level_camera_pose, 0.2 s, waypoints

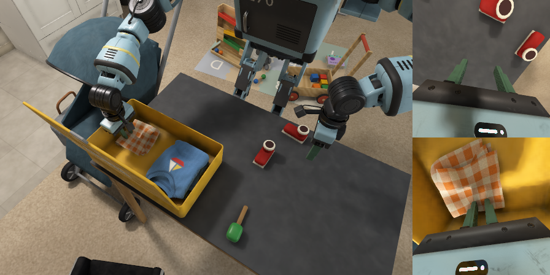R -291 774 553, 4 100 8, -52 9 -85, 17. L 323 655 413, -5 100 -8, 45 9 89, 60. Base. Camera 806, 0 82 57, 100 0 0
R427693388504600508448509415017 L581664353495600492545509589060 B500500500

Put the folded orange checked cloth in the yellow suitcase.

R427696389505599510448511415016
